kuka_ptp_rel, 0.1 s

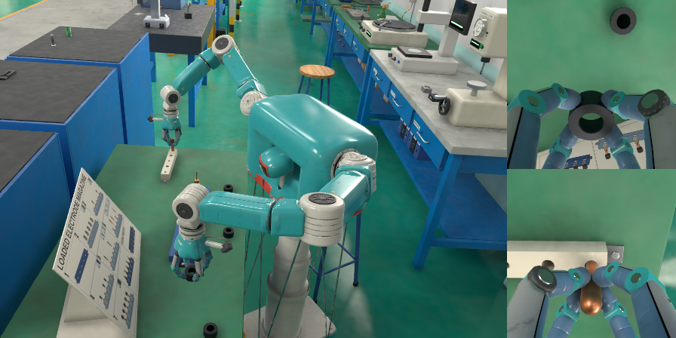R joints 36 119 -71 111 -71 51 -17, 255 -595 67, 0 2 -100, -96 -26 0, 9, tips 0 -11 122, 11 0 122, 0 12 122, -12 0 122. L joints 91 56 -83 89 -79 83 140, 513 238 154, 0 -1 -100, 0 100 -1, 29, tips 0 21 123, 21 0 122, 0 -22 123, -21 0 123. Torso joints 456. Base. Camera 820 982 936, -46 -73 -51, -87 50 7

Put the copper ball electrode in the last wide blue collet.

R: PTP_REL {A1 0.65, A2 1.51, A3 1.18, A4 1.11, A5 0.86, A6 1.56, A7 0.28}
R: GRIP(0.0)
L: GRIP(14.4)
